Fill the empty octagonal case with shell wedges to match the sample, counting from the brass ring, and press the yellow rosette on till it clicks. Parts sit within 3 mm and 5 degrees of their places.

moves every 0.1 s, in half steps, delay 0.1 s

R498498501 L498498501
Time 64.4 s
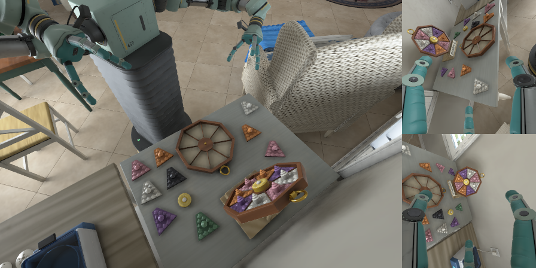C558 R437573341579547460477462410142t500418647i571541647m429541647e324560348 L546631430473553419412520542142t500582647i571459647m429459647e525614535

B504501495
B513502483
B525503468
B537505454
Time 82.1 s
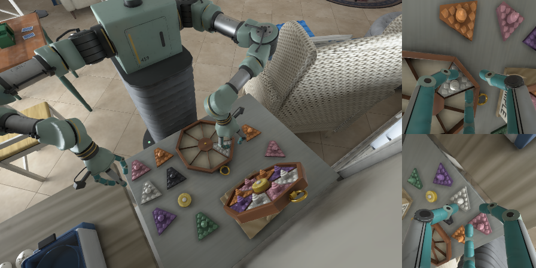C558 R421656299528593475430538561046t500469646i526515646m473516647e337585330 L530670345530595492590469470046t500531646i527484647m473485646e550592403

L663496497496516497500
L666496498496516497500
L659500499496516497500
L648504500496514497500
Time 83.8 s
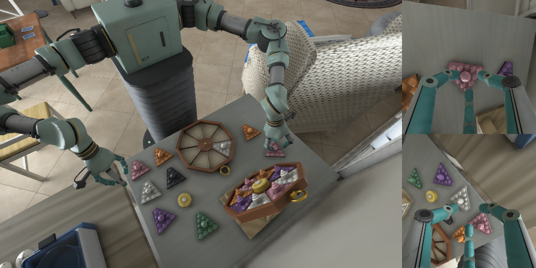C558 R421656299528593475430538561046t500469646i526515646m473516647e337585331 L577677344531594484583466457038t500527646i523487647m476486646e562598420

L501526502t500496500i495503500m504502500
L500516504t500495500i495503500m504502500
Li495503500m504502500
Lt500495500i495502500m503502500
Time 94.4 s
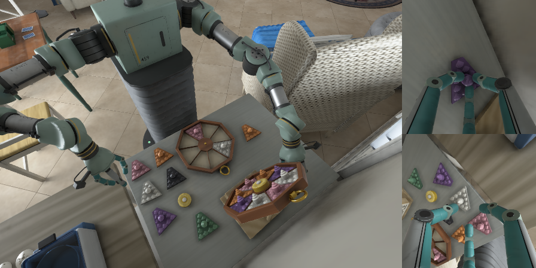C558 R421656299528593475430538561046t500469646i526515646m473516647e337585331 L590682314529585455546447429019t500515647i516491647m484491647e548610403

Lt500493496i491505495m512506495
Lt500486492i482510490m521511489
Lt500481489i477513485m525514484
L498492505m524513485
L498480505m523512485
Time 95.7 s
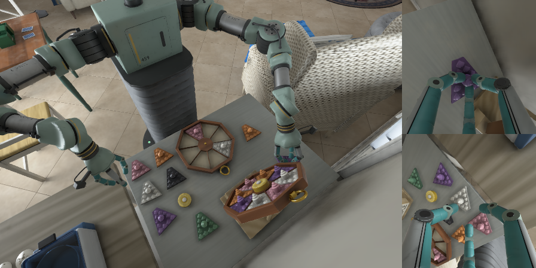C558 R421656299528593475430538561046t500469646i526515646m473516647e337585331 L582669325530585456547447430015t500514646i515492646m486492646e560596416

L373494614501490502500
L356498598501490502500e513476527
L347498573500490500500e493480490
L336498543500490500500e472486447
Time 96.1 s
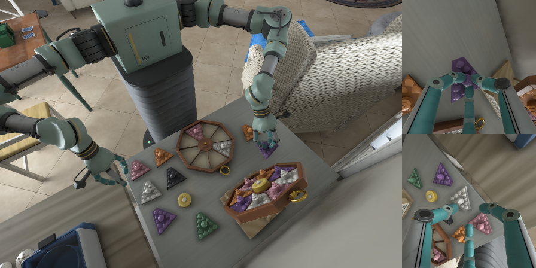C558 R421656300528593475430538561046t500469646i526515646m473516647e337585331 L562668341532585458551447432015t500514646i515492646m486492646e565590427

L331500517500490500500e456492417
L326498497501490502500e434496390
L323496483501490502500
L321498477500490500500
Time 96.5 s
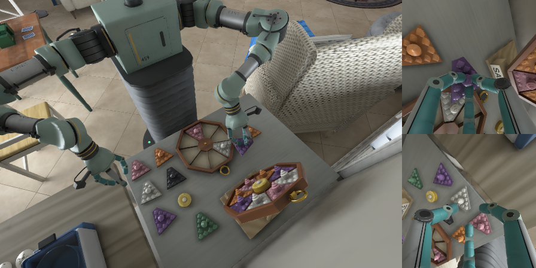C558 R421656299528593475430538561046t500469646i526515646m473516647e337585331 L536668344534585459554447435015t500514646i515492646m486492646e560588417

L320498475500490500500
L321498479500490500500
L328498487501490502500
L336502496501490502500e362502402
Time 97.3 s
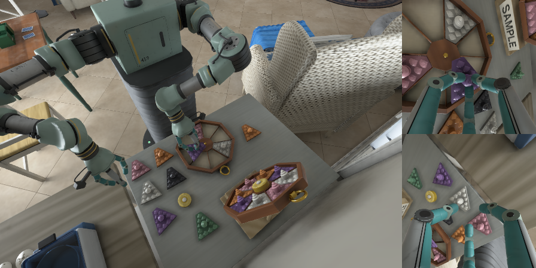C558 R420656299528593475430538561046t500469646i526515646m473516647e337585330 L485670339538585464561447441015t500514646i515492646m486492646e523588382

L478516506
hold
hold
hold
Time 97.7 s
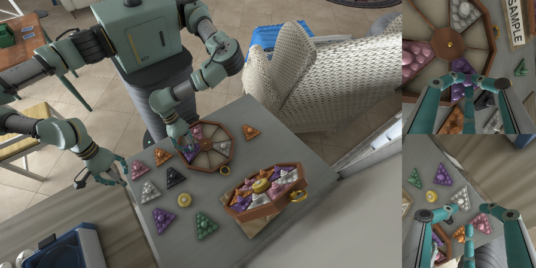C558 R421656299528593475430538561046t500469646i526515646m473516647e338584330 L481673339539585464562447442015t500514646i515492646m486492646e517590380

hold
hold
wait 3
L504496503
Lt500483491i477511486m523514485
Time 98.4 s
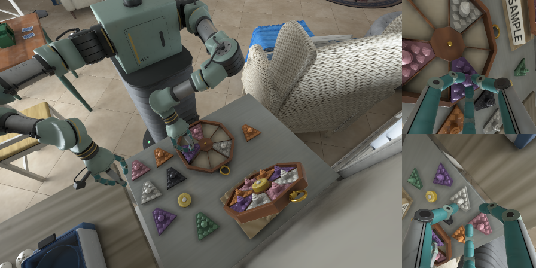C558 R421656299528593475430538561046t500469646i526515646m473516647e338584330 L481673339538585464562447442015t500514646i515492646m486492646e517591380

L503498501
L503498501
hold
hold
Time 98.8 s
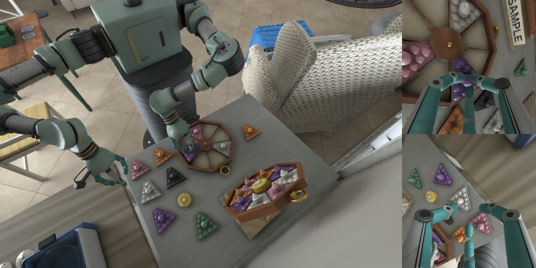C558 R421656299528593475430538561046t500469646i526515646m473516647e338584330 L481673339539585464562447442015t500514646i515492646m486493646e518591380

hold
L501502502501500502500
L501508502503500505500
L501512502
L499514503
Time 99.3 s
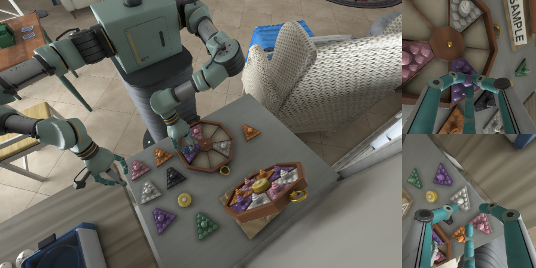C558 R421656299528593475430538561046t500469646i526515646m473516647e338584330 L481674339537586465563449441015t500514646i515492646m486493646e518591380

L496512502
L496512500
L496512500
L498514501
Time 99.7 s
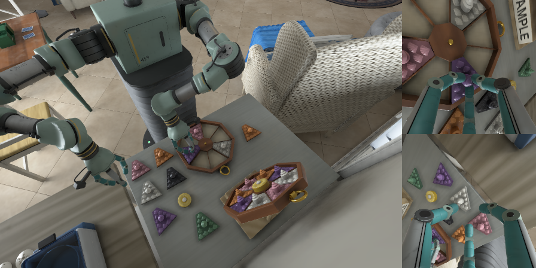C558 R421656299528593475430538561046t500469646i526515646m473516647e338584330 L481676339537586465563450441015t500514646i515492646m486493646e518593380

L501514502
L501514502
L501510502
L500508504
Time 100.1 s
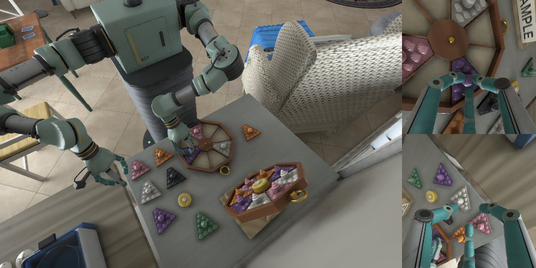C558 R421656299528593475430538561046t500469646i526515646m473516647e338584330 L480679339537586465563450441015t500514646i515492646m486493646e518595380

hold
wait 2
L501498502t500491496i488506494m513507494
L501494502t500499500i500500501m501500500
L501488502t500501500i501499500m499499500
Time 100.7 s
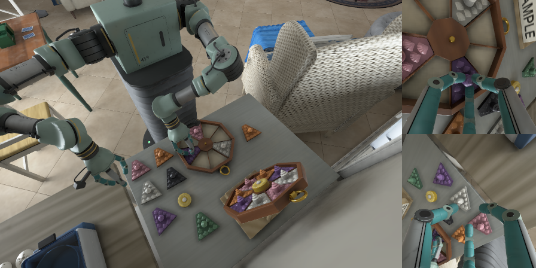C558 R421656299528593475430538561046t500469646i526515646m473516647e338584330 L480680339537586465563450441016t500514646i515492646m485493646e518596380

L501480502t500502500i502499500m498499500
L502466504t500504499i503498499m497499499
L504454505t500510500i507496500m493496500
L521450512501498502500t500514500i510494500m490493500
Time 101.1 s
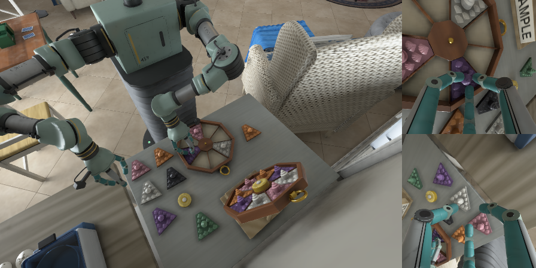C558 R421656299528593475430538561046t500469646i526515646m473516647e338584330 L480677339536586465563450441022t500518646i518490646m483491646e518595380

L543454520504496503500
L578466534504492505500
L610478545505488506500
L638488556506484508500t500501500
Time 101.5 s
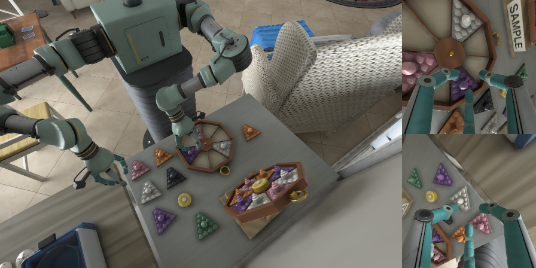C558 R420656299528593475430538561046t500469646i526515646m473516647e338584330 L488670342536587468565452442045t500530646i527485646m474485646e524589383

L653494564506482508500
L661496567508482507500
L663498568508482507500e620490620
L663498568507482510500e607490626
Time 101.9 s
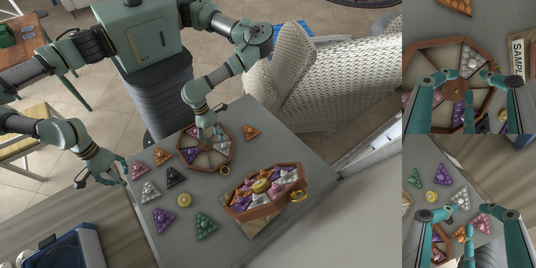C558 R421656299528593475430538561046t500469646i526515646m473516647e338584330 L512670352535590474573457447046t500531646i527485646m473485646e544588397

L662498569507482510500e596494631
L656500567506482508500e585500632
L647504562506484508500e566506619
L621512553503486507500e548510597
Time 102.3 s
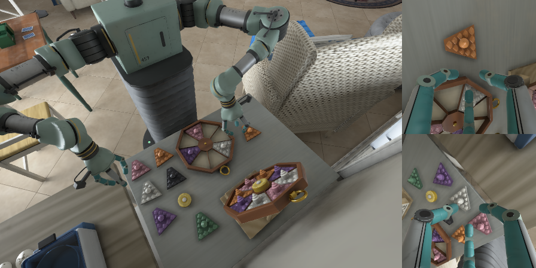C558 R421656299528593475430538561046t500469646i526515646m473516647e337585331 L537670362532593481580463452046t500531646i527485646m473485646e561586418

L591518538503490505500
L554516525
L528514513
L510508506500498500500
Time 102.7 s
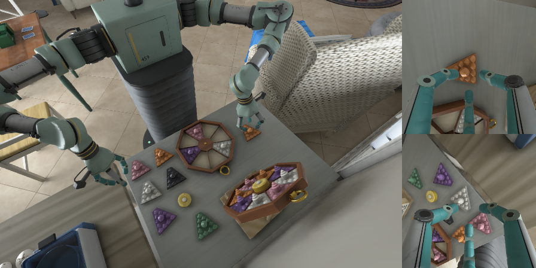C558 R421656299528593475430538561046t500469646i526515646m473516647e337584331 L551673368530594484583466456046t500531646i527485646m473485646e567588432

hold
hold
hold
L502512504t500497500i497501500m503502500
L502526504t500496500m504502500
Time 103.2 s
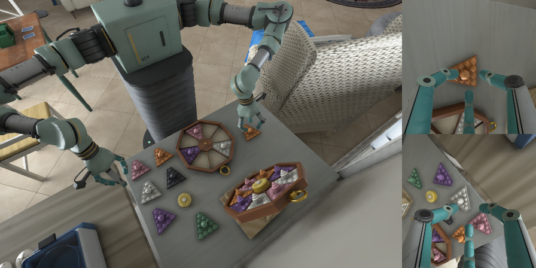C558 R421656299528593475430538561046t500469646i526515646m473516647e337584330 L552674368530594484584466457046t500531646i527485646m473485646e568588432

L499538503t500496500i497502500m504502500
L499538503t500496500i497502500m504502500
L499532503t500496500i497502500m504502500
L499526503t500496500i497502500m504502500
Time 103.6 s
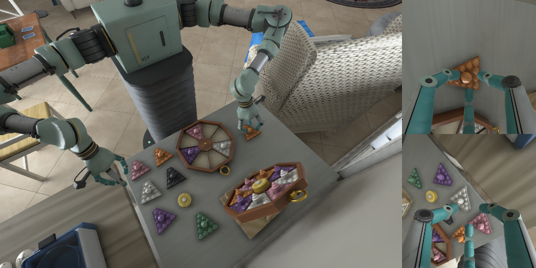C558 R421656299528593475430538561046t500469646i526515646m473516647e337584330 L552679368530594484584466457038t500526646i524487646m477487646e567592432

Lt500496500i497502500m504502500
Lt500496500i497502500m504502500
Lt500496500i497501500m504502500
Lt500496500i497501500m504502500
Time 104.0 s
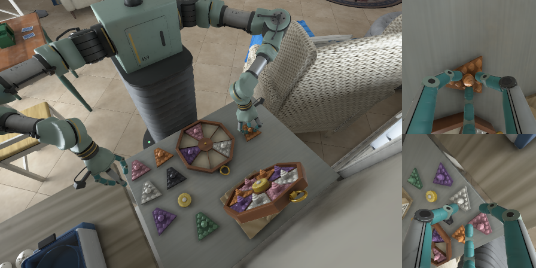C558 R421656299528593475430538561046t500469646i526515646m473516647e337584330 L552682368530594484584466457028t500521646i520489646m482490646e567594431

Lt500496501i497501501
Lt500496501i497501501m501500501
Lt500501500i497501500m499499500
Li496502500
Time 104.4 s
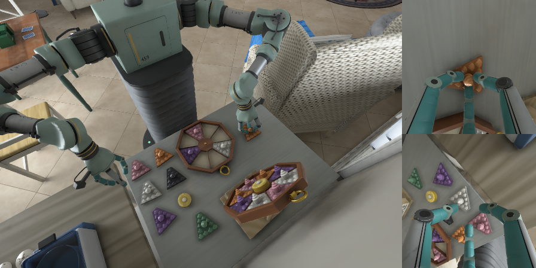C558 R421656299528593475430538561046t500469646i526515646m473516647e337584330 L552682368530594484584466457021t500517647i517491646m485491646e567594431

L502502504i495502500
Lt500498499i499500500
Lt500491497i492504496m509505496
Lt500484493i484509489m518510490
L501498502t500481490i477512484m524513485
L499492503i478512485
L499482503i479512486m522513486
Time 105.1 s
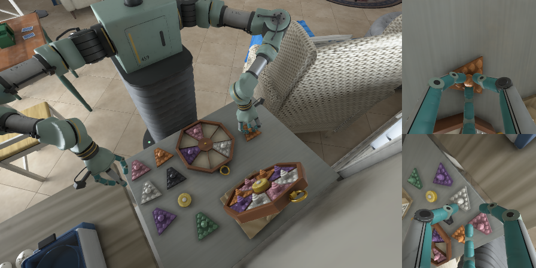C558 R421656299528593475430538561046t500469646i526515646m473516647e337584330 L552682368530594484584466457016t500516646i513493645m485491645e567594431

L499462503t500485493i483510489m519511489
L496444502500502500500t500488494i485508491m516510491
L487436500500512500500i486508492m515510492
L472436498500526500500
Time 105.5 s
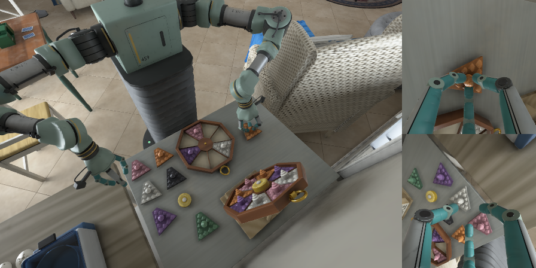C558 R421656299528593475430538561046t500469646i526515646m473516647e337584330 L552678369530594484583466457016t500516646i513493645m485491645e568592432

L451448495500546500500m516510491
L431464491500566500500e494470492
L414480488500582500500
L403490487500592500500t500487494i485508491m517510490
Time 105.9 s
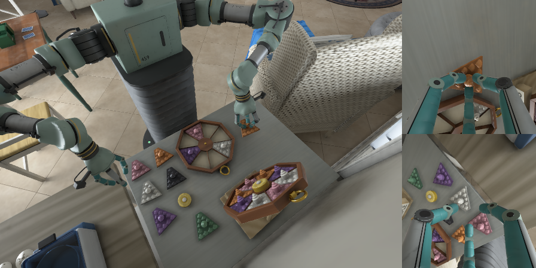C558 R421656299528593475430538561046t500469646i526515646m473516647e337584331 L546669367526594478573466440016t500516646i513493645m485491646e568586433

L397494485500598500500t500485492i482510489m520512488
L397498483500600500500t500483491i480511487m522513486
L397498483500600500500m523513485e483490464
L397498483501600502500e481486460
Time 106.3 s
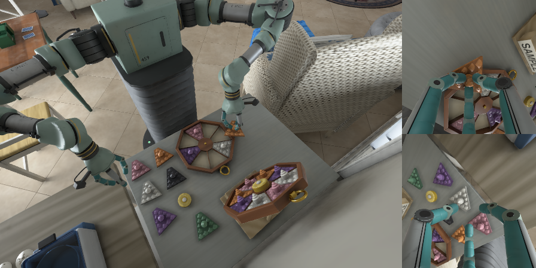C558 R421656299528593475430538561046t500469646i526515646m473516647e337585331 L530668364513594468533466412016t500516646i513493645m485491646e566584429

L396496481499600503500e477484456
L396496481499600503500e470486448
L396498481499600503500e465486441
L396498481498600501500
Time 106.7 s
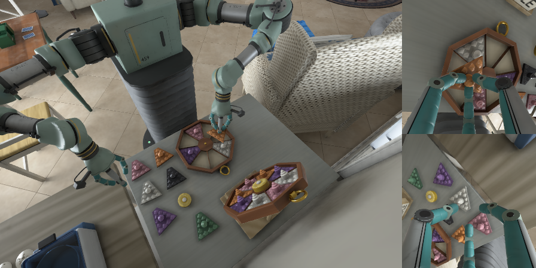C558 R421656299528593475430538561046t500469646i526515646m473516647e337585331 L512669360494594467482466407016t500516646i513493645m486491646e563581422

L396498481498600501500
L397498479498600501500
L399500480500596500500
L406504481501590502500
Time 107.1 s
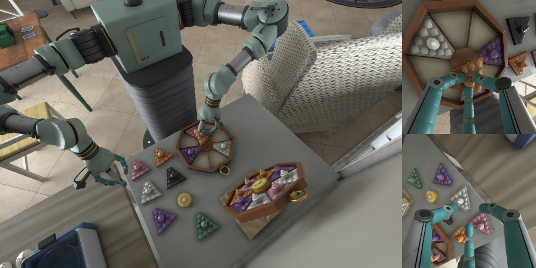C558 R421656299528593475430538561046t500469646i526515646m473516647e337584330 L495669357477594475437466430016t500516646i513493645m486491646e556579412

L422514486501574502500
L442520490499556503500
L465522497498534501500
L482516500498518501500
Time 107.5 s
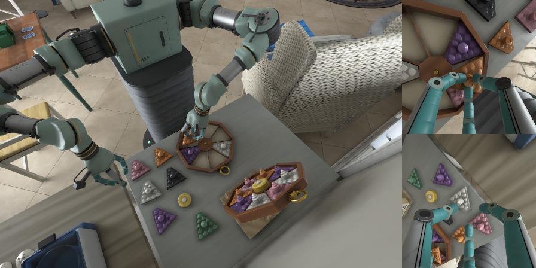C558 R420656299528593475430538561046t500469646i526515646m473516647e337584330 L482671354469594488413467463016t500516646i513493645m486491646e547581401

hold
L497504504
Lt500482491m522514485
hold
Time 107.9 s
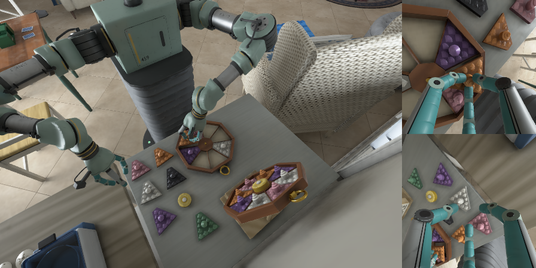C558 R421656299528593475430538561046t500469646i526515646m473516647e337584330 L479673354468594490411466471016t500516646i513493645m486491646e546583399

hold
L501504502504498503500
L503508501506498504500
L502512499
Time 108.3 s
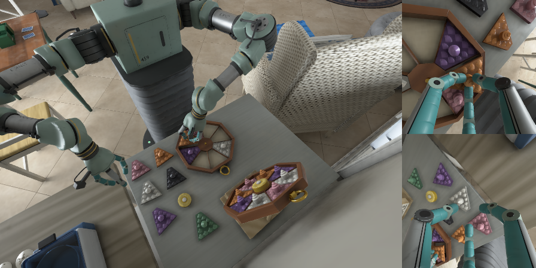C558 R421656299528593475430538561046t500469646i526515646m473516647e337584330 L479673354467594490411466470016t500515646i513493645m486491646e546583399

L498512501
L496512502
L494512505
L495514504i480510488m522515484
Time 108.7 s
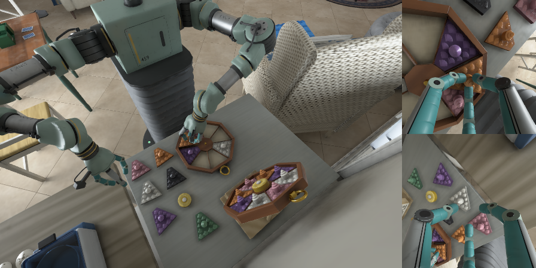C558 R421656299528593475430538561046t500469646i526515646m473516647e337584330 L479676353466594492412465469016t500515646i513493645m486491646e545586399

L497516504
L500516504
L502514504
L502510504
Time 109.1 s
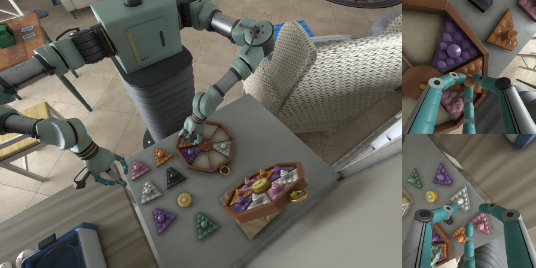C558 R421656299528593475430538561046t500469646i526515646m473516647e337584330 L479678354466594492411465469016t500515646i513493645m486491646e545588398

L501506502
hold
hold
R509502514501504502500 Lt500487493i485508492m517511489
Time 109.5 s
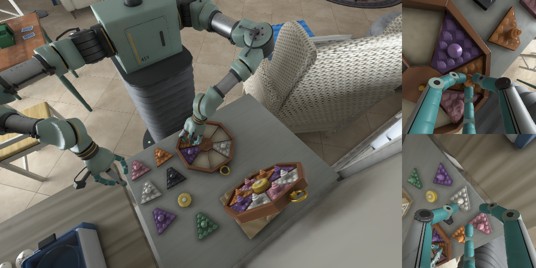C558 R421656299528593475430538561046t500469646i526515646m473516647e337584330 L479680354466594492411465469016t500515646i513493645m486491646e545589398

R518508529504510503500 L499494503t500495498i495503498m506504497
R538516557507518505500 L499476503t500501500i501500500m499500500
R558526583508528507500 L499452503t500502500i502499500m498499500
R578536611511536510500 L502418504t500503500i502498500m498499500
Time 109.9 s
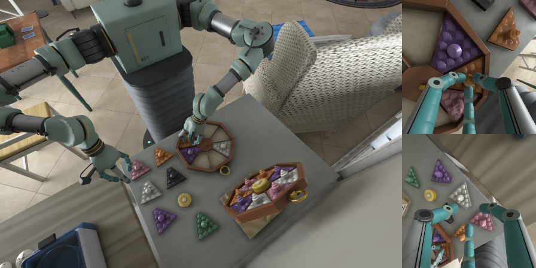C558 R424658304525594475434535566046t500469646i526515646m473516647e340584328 L479679354466594492411465469019t500517646i514492646m484490646e545588398

R589544630511544510500e663500424 L505392506500498500500t500504500i503498500m497498500e507430519
R593548635513546509500e684512430 L519386513500490500500t500513500i511494500m490494500e519420535
R589552630513544509500e686528444 L537394522501480502500i511494500e531428552
R572550609512538507500e659540462 L569424538499464503500e551444578
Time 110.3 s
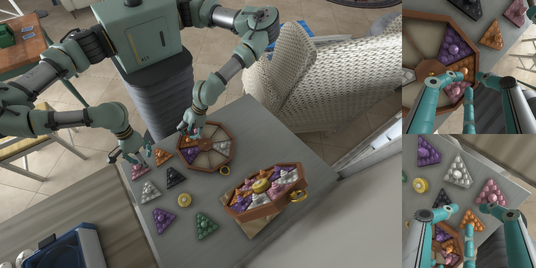C558 R437665323514596477449527582046t500469646i526515646m473516647e363583317 L480663354466594491412465466033t500525646i520488646m479487646e547578401

R554548585511530504500e622544477 L596452552498450501500i504497501m496498501e565460600
R534536552e573536490 L620478565498438501500
R516524530 L633488569497430499500i501499501
L640496575498426501500
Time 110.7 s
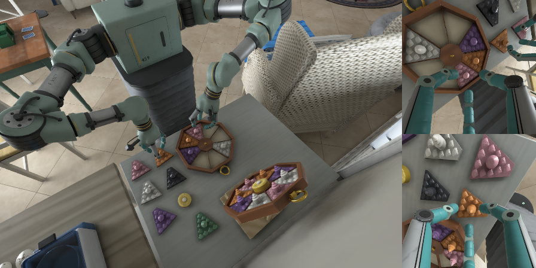C558 R446672336508598480461521590046t500469646i526515646m473516647e385589313 L496655361470593481425464444046t500531646i527484647m473484647e556570415

R501504506 L642498574497426499500
L642498574499426498500e557524652
L642498574499426498500e547534653
L642498574499424498500e538550653
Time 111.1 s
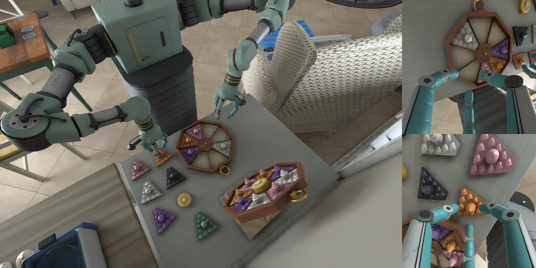C558 R446674337508598481462521590046t500469646i526515646m473516647e387591312 L519655373480593470453464420047t500531646i527484647m473484647e567571440

L644498573499424498500e525552645
L642498574499424498500e514542640
L642500574499424498500e502534625
L635498568498428496500e496538608
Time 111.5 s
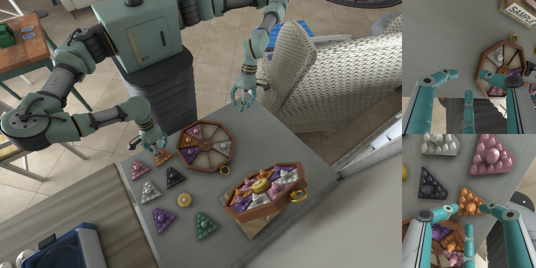C558 R446674337508598481462521590046t500469646i526515646m473516647e387591312 L542655384494593463490463408047t500531646i527484647m473484647e572578464

L626498564500432496500e494536594
L605498552501444497500
L579498540501458497500
L547498524499474498500
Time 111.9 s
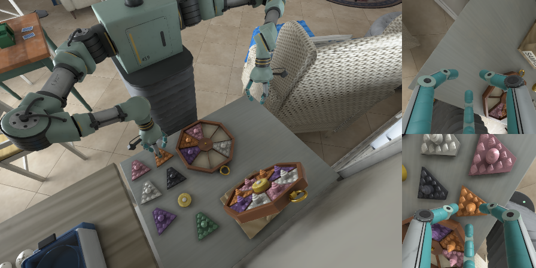C558 R446674337508598481462521590046t500469646i526515646m473516647e386591312 L562655394508593464522463410047t500531646i527484647m473484647e571584481

L524496513499486498500
L507496505
hold
hold
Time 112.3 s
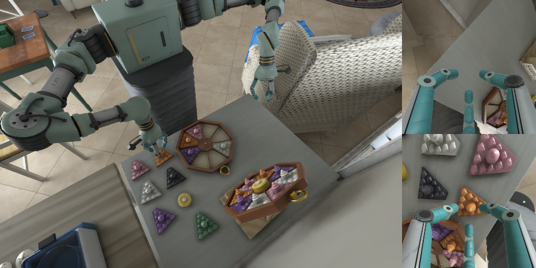C558 R446674337508598481462521590046t500469646i526515646m473516647e386591312 L567655396512593464530462412047t500531646i527484647m473484647e570585485

hold
hold
hold
L493496499
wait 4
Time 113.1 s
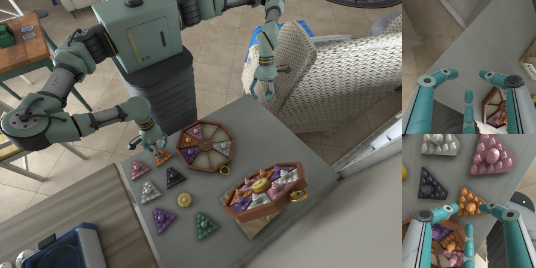C558 R446674337508598481462521590046t500469646i526515646m473516647e387591312 L567655396512593464530462412047t500531646i527484647m473484647e570585485

R498514501500502500500t500503500i497499500m503498500
R498528501t500505500i496498500m504497500
R498538501m504497500
R498538501t500505500i496497500m505497500
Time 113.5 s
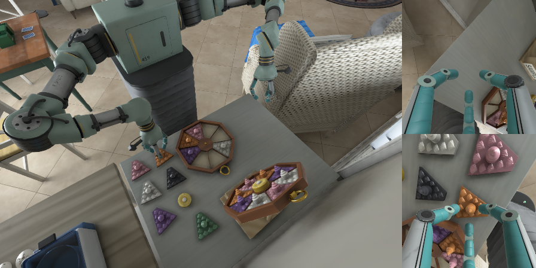C558 R446676337508598481463521590040t500472646i524514647m476514647e387592312 L566655396512593464530462412047t500531646i527484647m473484647e570585485

R498532501500500500500t500505500i496497500m505498500
R498526501t500505500i496498500m505498500
R497516499t500505500i496498500m505498500
Rt500505500i496498500m505497500
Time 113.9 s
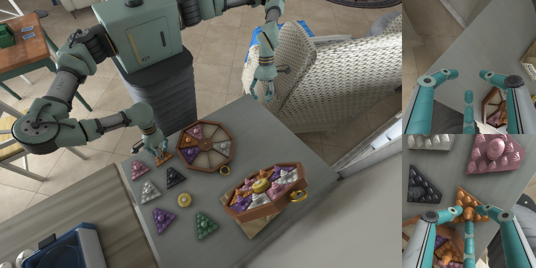C558 R446682337508598481463521590029t500478646i520511647m481511647e388597312 L566655396512593464530462412047t500531646i527484647m473484647e570585485

Rt500505500i496498500m504497500
Rt500505500i496498500m504497500
Rt500499500i496498500m502499500
Rt500499500i496498500m499500500
Rt500505498i495497498m505497498
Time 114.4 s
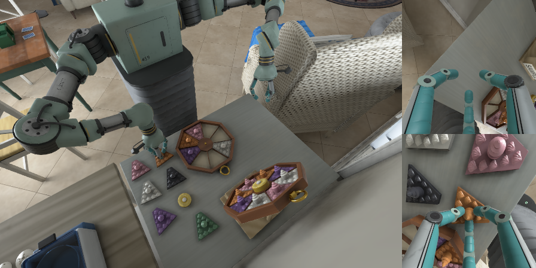C558 R446682337508598481463521590020t500481647i515509647m485509647e388597312 L567655396512593464530462412047t500531646i527484647m473484647e570585485

Rt500514494i487493492m515492492
R498500501t500520490i480488486m523487485
R496492502t500520490i478487485m524486484
R496482502
R496462502
R501446502500496500500
